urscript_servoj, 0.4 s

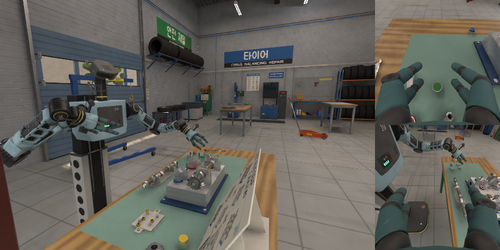R joints -11 62 39 126 134 -90 39, 323 -232 302, 4 88 -48, 100 -2 5, 112, tips 19 -66 131, 19 66 131, -19 66 131, -19 -66 131. L joints 16 49 -16 110 29 -59 120, 601 324 108, 80 0 -60, 0 -100 0, 54, tips 19 34 131, 19 -36 131, -19 -36 131, -19 36 131. Torso joints 679. Base. Camera 1024 -863 463, -41 90 -17, 91 41 -1
servoj([-0.1933, 1.0846, 0.6799, 2.2010, 2.3411, -1.5726, 0.6789]) # right
rq_move(0) # right
set_thumb([0.019, -0.066, 0.131]) # right
set_index([0.019, 0.066, 0.131]) # right
set_middle([-0.019, 0.066, 0.131]) # right
set_ring([-0.019, -0.066, 0.131]) # right
servoj([0.2771, 0.8489, -0.2819, 1.9205, 0.4988, -1.0239, 2.0984]) # left
rq_move(133) # left
set_thumb([0.019, 0.034, 0.131]) # left
set_index([0.019, -0.036, 0.131]) # left
set_middle([-0.019, -0.036, 0.131]) # left
set_ring([-0.019, 0.036, 0.131]) # left
set_torso([0.679])
set_base([0.000, 0.000, 0.0000])

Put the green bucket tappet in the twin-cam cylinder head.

servoj([0.2489, 0.8325, -0.2891, 1.9002, 0.4686, -0.9852, 2.1005]) # left
rq_move(192) # left
set_thumb([0.019, 0.025, 0.130]) # left
set_index([0.019, -0.023, 0.129]) # left
set_middle([-0.019, -0.023, 0.129]) # left
set_ring([-0.019, 0.023, 0.129]) # left
